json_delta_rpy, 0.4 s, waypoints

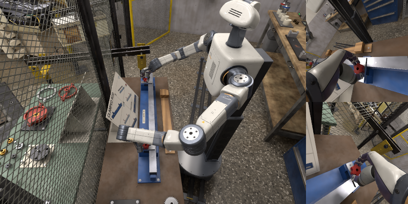R 511 -296 105, 0 1 -100, 60 -80 0, 32, tips 17 25 124, 24 72 125, 7 72 125, -10 42 56, -22 42 51. L 508 301 107, 0 0 -100, 83 56 0, 31, tips 19 -23 124, 23 -71 125, 7 -69 125, -10 -43 55, -22 -42 50. Base. Camera 485 804 985, -2 -69 -72, -100 2 1

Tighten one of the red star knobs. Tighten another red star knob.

{"right": {"position": {"x": -1.7, "y": -0.3, "z": -0.1}, "rotation": {"roll": -0.1, "pitch": 0.7, "yaw": -25.0}, "grip": 0.18, "thumb": {"thumb_x": 2.9, "thumb_y": 39.1, "thumb_z": -17.6}, "index": {"index_x": -2.3, "index_y": -22.4, "index_z": -6.3}, "middle": {"middle_x": -1.5, "middle_y": -20.6, "middle_z": -8.3}, "ring": {"ring_x": -0.1, "ring_y": 0.2, "ring_z": -0.1}, "little": {"little_x": 0.5, "little_y": -0.4, "little_z": 0.3}}, "left": {"position": {"x": -0.9, "y": -0.8, "z": 0.6}, "rotation": {"roll": 0.2, "pitch": 0.2, "yaw": -25.4}, "grip": 0.14, "thumb": {"thumb_x": -1.9, "thumb_y": -43.0, "thumb_z": -20.0}, "index": {"index_x": -2.2, "index_y": 23.8, "index_z": -7.9}, "middle": {"middle_x": -1.2, "middle_y": 20.3, "middle_z": -9.0}, "ring": {"ring_x": -0.1, "ring_y": -0.2, "ring_z": -0.1}, "little": {"little_x": 0.5, "little_y": 0.5, "little_z": 0.3}}, "base": {"forward": 0.1, "left": 0.1, "turn_left": 0.0}}
